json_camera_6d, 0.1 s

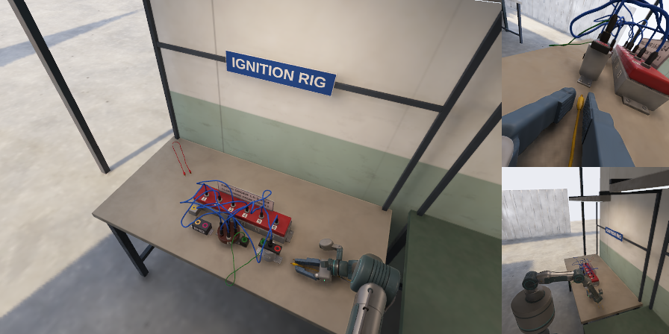R 208 424 1213, -90 2 44, 29 -73 62, 18. Base. Camera 1179, 2 -70 -71
{"arm": {"position": [0.208, 0.424, 1.213], "rotation": [-0.335, -0.679, -0.653, 0.286, -0.734, 0.616], "gripper": 0.018}, "base": [0.000, 0.000, 0.000]}

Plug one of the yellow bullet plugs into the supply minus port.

{"arm": {"position": [0.202, 0.423, 1.216], "rotation": [-0.336, -0.674, -0.658, 0.280, -0.738, 0.614], "gripper": 0.017}, "base": [0.000, 0.000, 0.000]}
